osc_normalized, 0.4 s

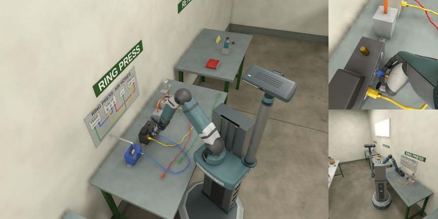R 125 -514 47, 62 -30 -73, -78 -26 -56, 7, tips 15 30 108, 18 60 109, 7 46 63. Base. Camera 804 489 1473, -45 -56 -70, -73 68 -7

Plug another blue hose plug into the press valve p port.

[-0.014, 0.044, 0.002, -0.022, 0.018, 0.026, 0.69, 0.006, -0.018, -0.006, -0.005, 0.046, -0.004, 0.000, -0.015, 0.070, 0.000, 0.000, 0.000]
